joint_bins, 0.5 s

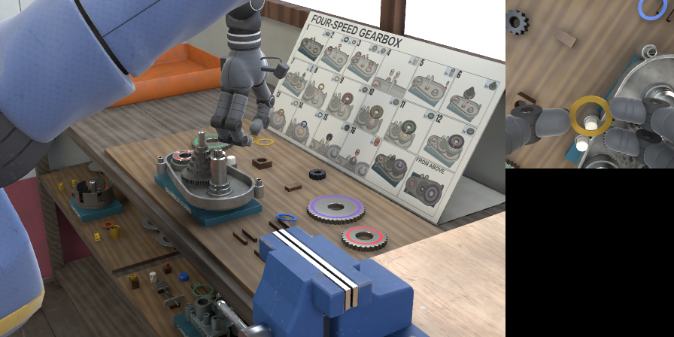R joints 125 32 -120 120 -67 19 -13, 656 -135 119, 1 0 -100, -99 -13 -1, 32, tips 0 -28 158, 15 26 160, -15 26 159. Torso joints 550. Base. Camera -299 -922 597, 71 58 -40, 62 -78 -2

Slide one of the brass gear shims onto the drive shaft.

142 140 135 169 129 130 169 28 128 128 128 128 128 128 128 128 128 128 128 128 128
